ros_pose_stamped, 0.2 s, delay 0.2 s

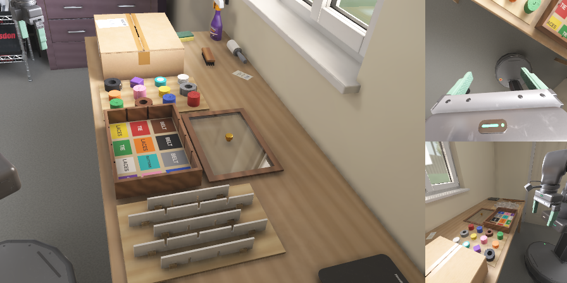R 447 226 295, 0 0 -100, 0 -100 0, 110. Base. Camera -89 -982 853, 62 48 -62, 66 -75 8
pose: {position: {x: 0.4474, y: 0.2256, z: 0.2954}, orientation: {x: 1.000, y: 0.000, z: 0.001, w: 0.001}}
gripper: {position: 0.1100}
base: {forward: 0.0000, left: 0.0000, turn_left: 0.000}

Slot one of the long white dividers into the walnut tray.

pose: {position: {x: 0.4481, y: 0.2260, z: 0.2951}, orientation: {x: 1.000, y: 0.000, z: 0.000, w: 0.000}}
base: {forward: 0.0777, left: 0.0445, turn_left: -0.220}
